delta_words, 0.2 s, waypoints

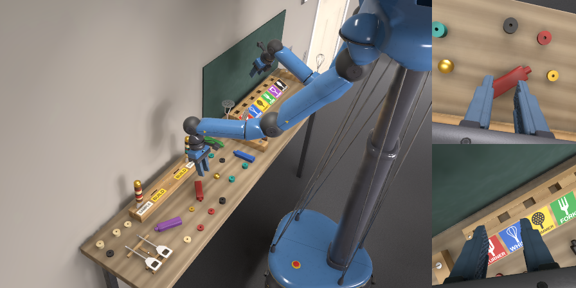R 239 1032 1829, -30 87 39, 80 0 60, 41. L -19 1164 1218, 21 97 -15, -54 -1 -84, 28. Base. Camera 1296, 2 64 77, 100 -3 0

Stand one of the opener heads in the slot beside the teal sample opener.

R left 3 up 1 near 4 tipaway 0 L left 2 down 2 near 3 tipaway 0 B509526500
